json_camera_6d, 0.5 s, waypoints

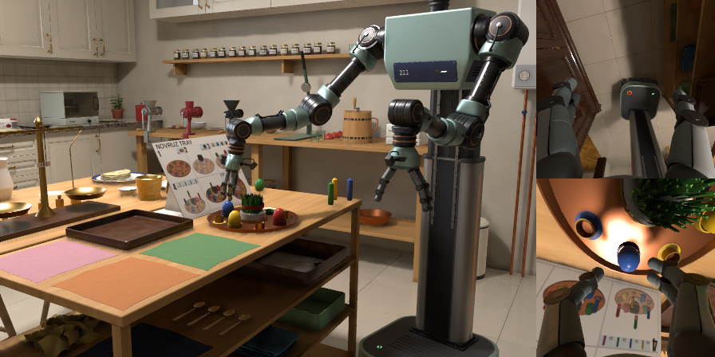R -137 54 1847, -15 97 20, -17 17 -97, 61, tips 0 -39 146, 12 38 147, -12 38 147. L 356 60 1375, 0 98 18, -69 -13 72, 126, tips 0 75 145, 12 -74 147, -12 -74 147. Base. Camera 1226, 0 -98 -18
{"right": {"position": [-0.137, 0.054, 1.847], "rotation": [0.974, 0.180, -0.140, -0.172, 0.175, -0.970], "gripper": 0.061, "thumb": [0.000, -0.039, 0.146], "index": [0.012, 0.038, 0.147], "middle": [-0.012, 0.038, 0.147]}, "left": {"position": [0.356, 0.060, 1.375], "rotation": [-0.727, 0.126, -0.675, -0.687, -0.127, 0.715], "gripper": 0.126, "thumb": [0.000, 0.075, 0.145], "index": [0.012, -0.074, 0.147], "middle": [-0.012, -0.074, 0.147]}, "base": [0.000, 0.000, 0.000]}

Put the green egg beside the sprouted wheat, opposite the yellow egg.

{"right": {"position": [-0.096, 0.014, 1.885], "rotation": [0.961, 0.207, -0.185, -0.221, 0.170, -0.960], "gripper": 0.068, "thumb": [0.000, -0.043, 0.146], "index": [0.012, 0.043, 0.147], "middle": [-0.012, 0.042, 0.147]}, "left": {"position": [0.356, 0.059, 1.375], "rotation": [-0.727, 0.126, -0.675, -0.687, -0.128, 0.715], "gripper": 0.126, "thumb": [0.000, 0.075, 0.145], "index": [0.012, -0.074, 0.147], "middle": [-0.012, -0.074, 0.147]}, "base": [0.000, 0.000, 0.000]}
